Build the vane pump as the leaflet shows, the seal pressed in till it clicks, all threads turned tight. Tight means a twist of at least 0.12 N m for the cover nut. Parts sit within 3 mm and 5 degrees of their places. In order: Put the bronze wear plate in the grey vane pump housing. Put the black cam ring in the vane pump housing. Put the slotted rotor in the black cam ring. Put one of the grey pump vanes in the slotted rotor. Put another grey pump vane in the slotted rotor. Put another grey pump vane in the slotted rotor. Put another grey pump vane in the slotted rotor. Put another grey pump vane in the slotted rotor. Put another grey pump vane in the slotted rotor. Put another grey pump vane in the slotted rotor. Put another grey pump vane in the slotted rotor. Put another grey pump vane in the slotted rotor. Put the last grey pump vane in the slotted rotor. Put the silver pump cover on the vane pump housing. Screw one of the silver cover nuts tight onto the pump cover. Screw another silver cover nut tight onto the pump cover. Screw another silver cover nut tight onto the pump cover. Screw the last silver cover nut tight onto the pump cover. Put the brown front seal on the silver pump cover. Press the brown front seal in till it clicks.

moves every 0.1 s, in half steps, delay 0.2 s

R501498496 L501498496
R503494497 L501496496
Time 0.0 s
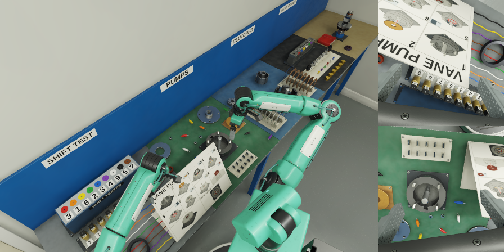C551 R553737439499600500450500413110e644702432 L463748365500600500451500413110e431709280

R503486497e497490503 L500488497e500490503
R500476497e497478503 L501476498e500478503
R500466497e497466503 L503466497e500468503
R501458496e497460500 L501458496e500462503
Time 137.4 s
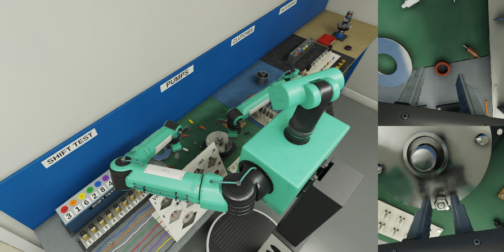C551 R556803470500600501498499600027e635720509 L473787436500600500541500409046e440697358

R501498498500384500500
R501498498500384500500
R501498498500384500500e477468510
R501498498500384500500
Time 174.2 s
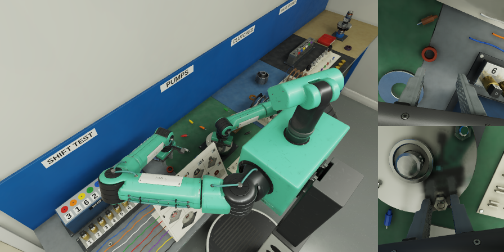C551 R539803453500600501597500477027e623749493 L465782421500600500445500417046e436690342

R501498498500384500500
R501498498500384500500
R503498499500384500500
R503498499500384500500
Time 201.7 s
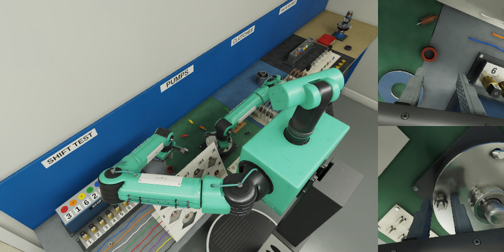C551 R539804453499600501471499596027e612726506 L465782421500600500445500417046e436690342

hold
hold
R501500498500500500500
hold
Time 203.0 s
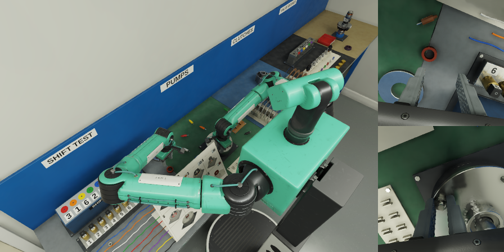C551 R539804453500600500444499583016e610723507 L465782421500600500445500417046e436690342

R501500498500612500500e517536485
R501500498500616500500
R501498498500616500500
R501498498500616500500
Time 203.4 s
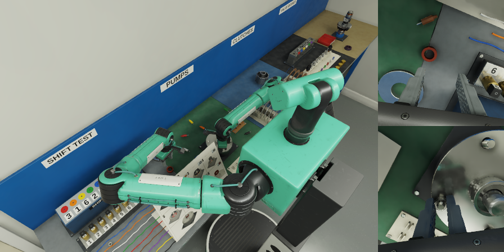C551 R539804453500600501511499599016e614730505 L465782421500600500445500417046e436690342

R501498498500616500500
R501498498500616500500e515538478
R501498498500616500500
R501498498499616502500
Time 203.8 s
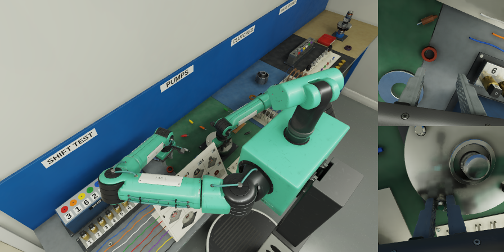C551 R539804453500600501581500558016e618738500 L465782421500600500445500417046e436690342

R501498498499616502500
R501498498500616500500e514538471
R501498498500616500500
R501498498500610500500
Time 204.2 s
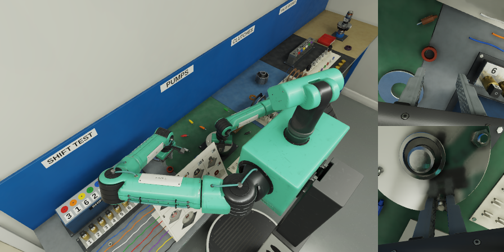C551 R539804453500600500598500479016e622747495 L465782421500600500445500417046e436690342

R500498500500576500500
R500498500499540502500
hold
R500496500500504500500
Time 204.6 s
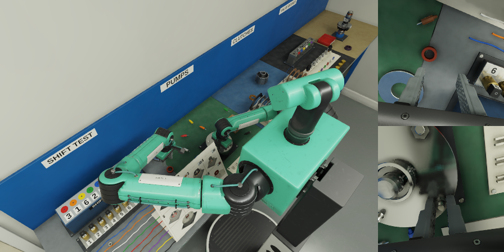C551 R539804453500600500565500424016e625754488 L465782421500600500445500417046e436690342

hold
hold
R500498500502500501511
hold
R501498498
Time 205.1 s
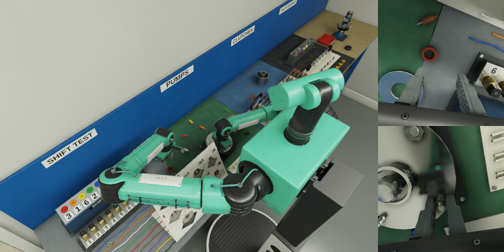C551 R539804453500600500562500421016e625755488 L465782421500600500445500417046e436690342

hold
R503498499500496500500
R503498499500484500500
R503498499500464500500
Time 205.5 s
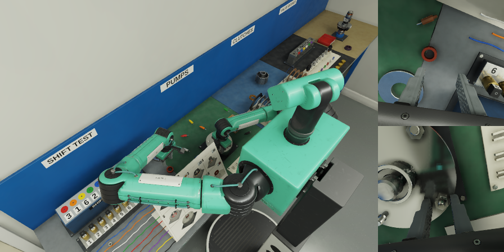C551 R539804453500600501562501421027e625755488 L465782421500600500445500417046e436690342

R503500499500430500500
R503500499500402500500
R503498499500388500500e480452539
R503498499500384500500
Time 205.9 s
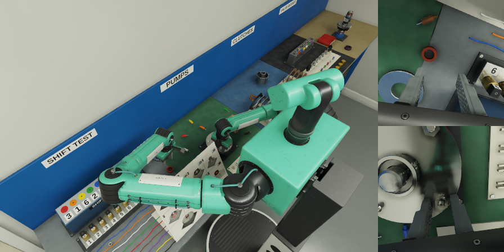C551 R539804453500600501580501441027e624752490 L465782421500600500445500417046e436690342

R503498499500384500500
R503498499500384500500
R501498498500384500500
R501498498500386500500
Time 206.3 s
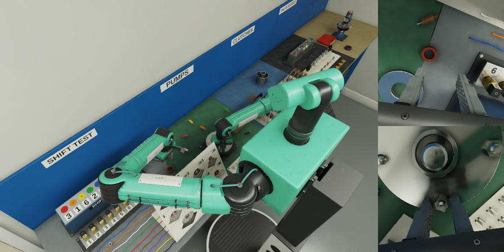C551 R539804453500600501598500519027e621743497 L465782421500600500445500417046e436690342

R501498498500400500500e478462521
R503498499500420500500
R503498499500454500500
hold
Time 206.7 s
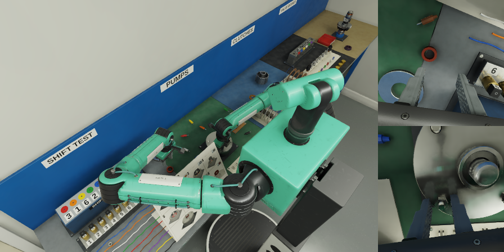C551 R539804453500600501556500583027e617735502 L465782421500600500445500417046e436690342

R503498499500498500500
hold
R503498499500500500473
hold
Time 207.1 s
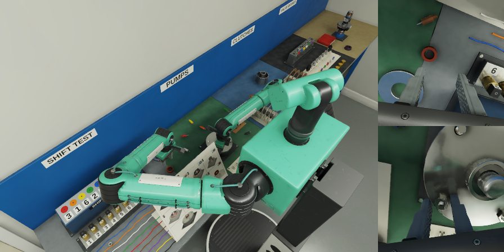C551 R539804453500600501537500593027e616733503 L465782421500600500445500417046e436690342

hold
hold
R501498498500504500500
R501498498500516500500
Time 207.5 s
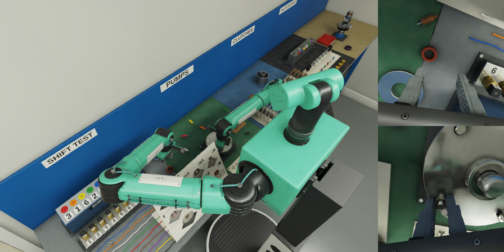C551 R539804453500600501537499593016e616733503 L465782421500600500445500417046e436690342

R501498498500532500500
R501498498500546500500
R501498498500552500500
R501498498500544500500
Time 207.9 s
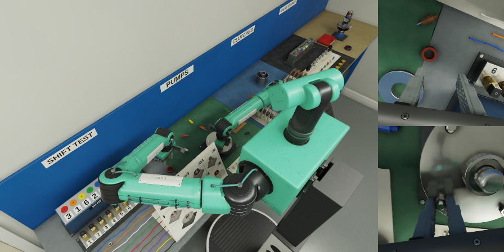C551 R539804453500600501550500586016e616734503 L465782421500600500445500417046e436690342

R501498498500532500500
R501498498500520500500
R501498498500512500500
hold
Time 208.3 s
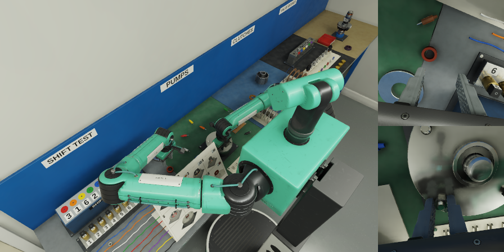C551 R539804453500600501571500570018e618737501 L465782421500600500445500417046e436690342

hold
R501498498499504502514
hold
R501498498500502500500
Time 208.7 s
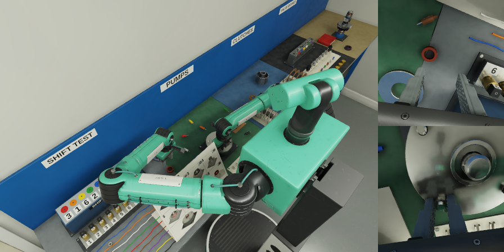C551 R539804453500600501573499568018e618738501 L465782421500600500445500417046e436690342

hold
R502496501
R503478499
R503458499
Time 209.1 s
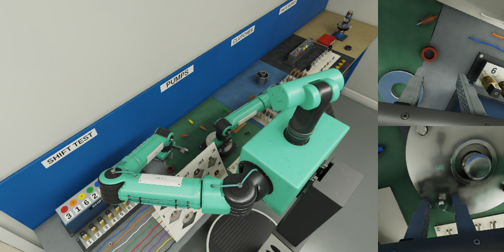C551 R539804453500600500574500567032e618738501 L465782421500600500445500417046e436690342

R503452499e495476513
R503458499
R503474499
hold
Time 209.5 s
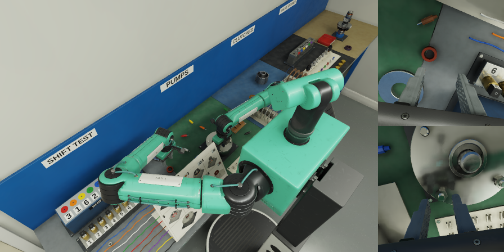C551 R539796453500600500574500567032e617735502 L465782421500600500445500417046e436690342

hold
hold
R510492519500492500500 L493480486500500500487
R518486540500482500500 L480462468
R529484566502472501500 L461462441
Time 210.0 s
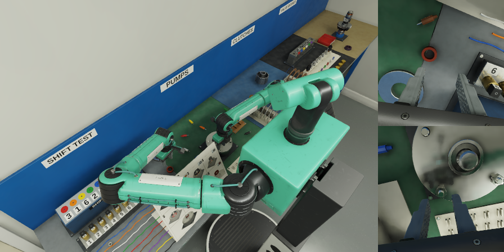C551 R539794453500600500574500567032e617734503 L465782421500600500445500417046e436690342

R538486582500466500500 L446474420499500502500
R542488594500462500500 L438486408e502488404
R541490596500460500500 L438494408e509490402
R543492597500458500500 L437500410e513496404
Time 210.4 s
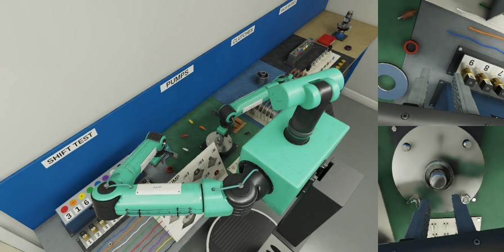C551 R545791468500600500558500581032e627727507 L455775408499600500445499417033e435686328

R542492599500458500500 L437504410e518500408
R542492599500458500500 L436506407e523502412
R543492597500458500500 L436508407e525502417
R545492598502458501500 L438510408
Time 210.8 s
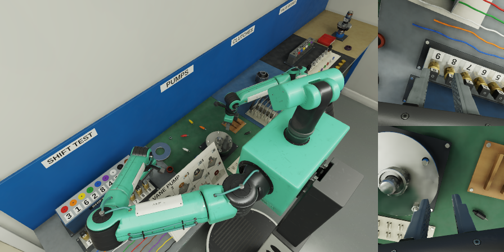C551 R554790489500600500532500595032e641717510 L442776389499600500445500417033e438685307

R543492597502460501500 L437512410
R541492592500462500500 L437516410
R535494583500464500500 L437516410
R528494565500472500500 L437520410
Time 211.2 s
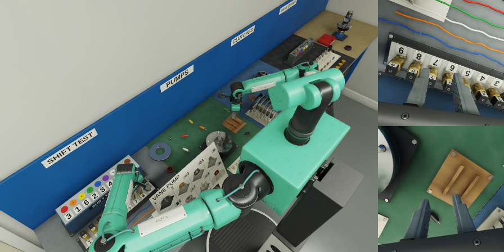C551 R563788510500600501503499600032e652709510 L429778370499600500445500417033e444686289

R519496544500480500500 L439522411
R510496523 L441528411
R505498509502496501500 L440534413
R504498501 L442542418
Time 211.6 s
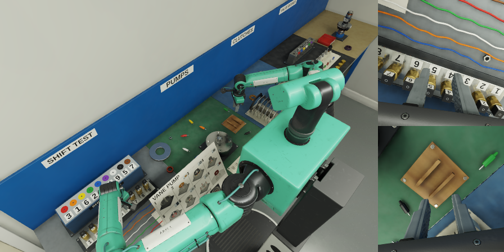C551 R568788522500600500484500599032e656706509 L416783352499600500445500417033e450687277

L447552423
L454564432
L464572445e481508527
L479566466
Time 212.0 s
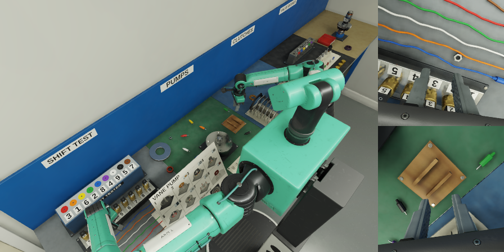C551 R568787523500600501484499599032e657706509 L404793335499600500445500416033e453688273

L489550485
L500530496500500500500
L503512499e497512507
hold
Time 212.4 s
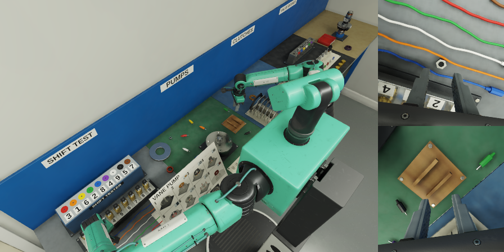C551 R568787523500600501484499599032e657706509 L399806328499600500445499416033e450690278

hold
hold
hold
hold
hold
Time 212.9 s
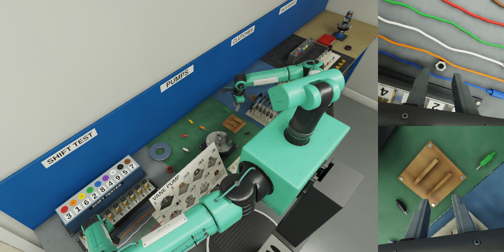C551 R568787523500600501484499599032e657706509 L399807328499600500445499416033e450692279

L503504499500488500500
L503514499500474500500
L502522501500460500500
L499526502500452500500
L500528500500456500500
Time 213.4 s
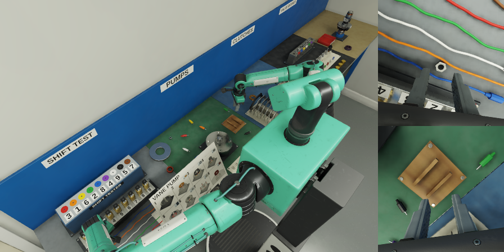C551 R568787523500600501484499599032e657706509 L399809328499600500453500412033e449692280

L502526501500468500500
L503526499499484502500
L503526499
L503518499
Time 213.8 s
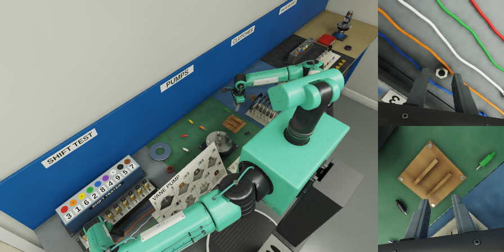C551 R568787523500600501484499599032e657706509 L399815329500600500480499402033e447695283

L503508499
hold
hold
L503500499500500500500
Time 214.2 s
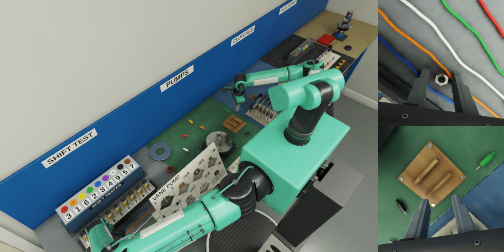C551 R568787523500600501484499599032e657706509 L399819329499600499483499402033e446696285

hold
L503500499500500500468
hold
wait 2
L501496496
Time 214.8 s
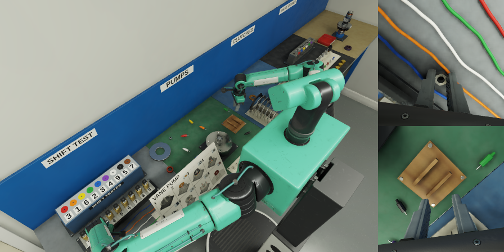C551 R568787523500600501484499599032e657706509 L399819329499600500483500401016e446697285

L501474496
L500446500
L502414501
L504396501500498500500
L509388506500494500500
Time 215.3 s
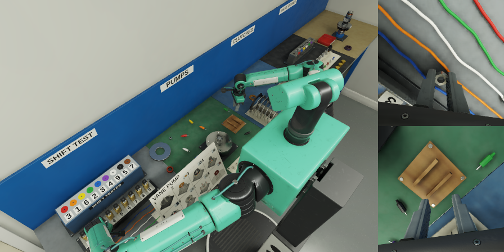C551 R568787523500600501484499599032e657706509 L399814328499600500483499402016e448694282

L514388514500490500500
L523390524500482500500
L530396534500474500500
L541408547500464500500
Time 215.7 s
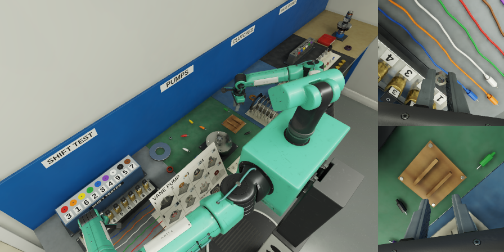C551 R568787523500600501484499599032e657706509 L400792330499600500487500401016e454689271

L554420558500456500500
L564438571500448500500
L570454578500442500500
L573472581503438499500
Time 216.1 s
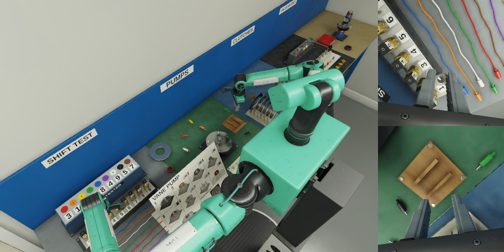C551 R568787523500600501484499599032e657706509 L408773339499600500511500401016e458687267

Re497500501 L575484582503436499500e469492544
L578496583502434501500
L576500585502434501500
L578508583503434499500
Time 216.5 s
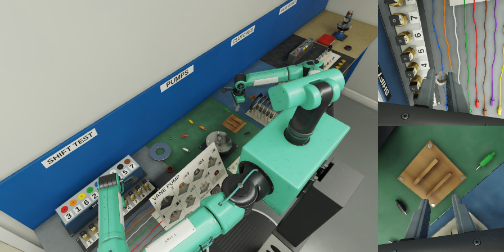C551 R568787523500600501484499599032e657706509 L423766356499600500552500414016e453686272

L576508585502434501500
L578508585500434500500e457500584
L578506585502434501500e461500592
L576506585502436501500e465502598
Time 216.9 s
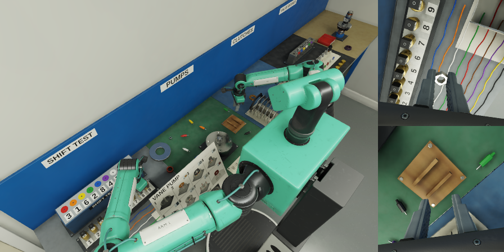C551 R568787523500600501484499599032e657706509 L438767374499600500585501448016e445686286

L577506583502436501500e470506602
L577506583503434499500
L577506583503434499500
L577506583502434501500
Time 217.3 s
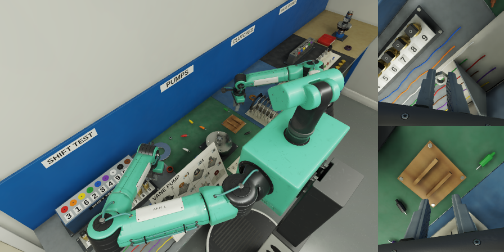C551 R568787523500600501484499599032e657706509 L454769392499600499600501491016e438686306

L577508583500434500500e493518618
R501498498 L576506585502434501500e500514618
Re492498503 L577506583502434501500
L577506583502434501500
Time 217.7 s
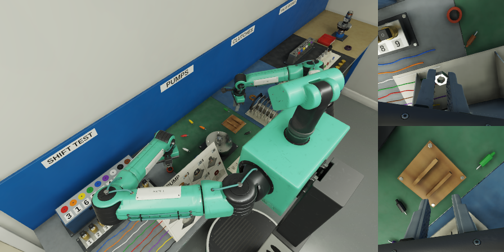C551 R568787523500600501484499599032e657706509 L469771410499600499593501538016e435690329

L575506582503434499500
L575508582503434499500
L575508582502436501500
L575510580502436501500e543526606
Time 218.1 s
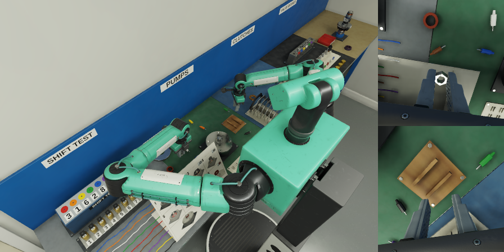C551 R568788523500600501484499599032e657706509 L485772428499600499565501576016e438695353

L575512580502436501500e549526602
L574520579503436499500e553532593
L572528579503436499500
L567538575502440501500
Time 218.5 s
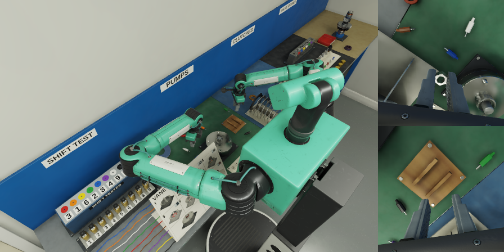C551 R568788523500600501484499599032e657705509 L500775446499600499524501597016e447700374

L565550569502444501500
L555564557503454499500
L541572542503464499500
L523568524502478501500
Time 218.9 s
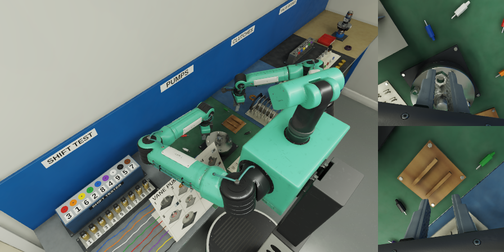C551 R568788523500600501484499599032e657705509 L515783462499600499481501598016e460709392

L509554510502490501500
L500532500
L499512497
L500502496500500500500
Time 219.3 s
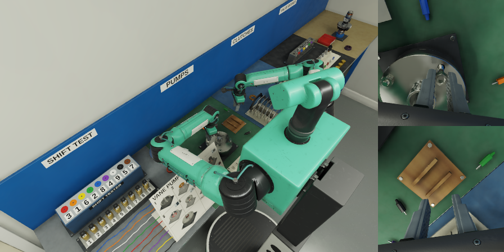C551 R568788523500600501484499599032e657705509 L521797469499600499463500593016e469719397

hold
hold
hold
hold
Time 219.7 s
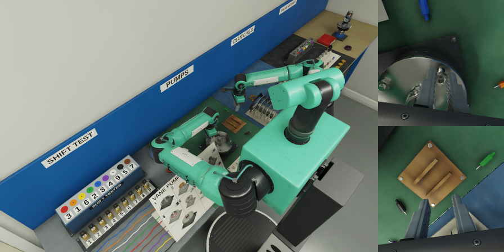C551 R568788523500600501484499599032e657705509 L521799469499600500463500593016e469720397

hold
hold
L498498495
hold
L497498497
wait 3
